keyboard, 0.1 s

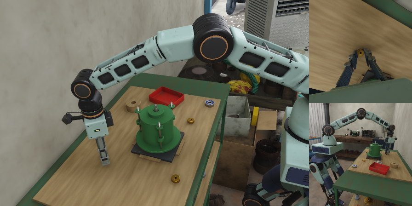R -214 641 630, 0 100 1, -29 -1 96, 26. Base. Camera 683, -4 57 82, 100 7 0

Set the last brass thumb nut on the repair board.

> z10
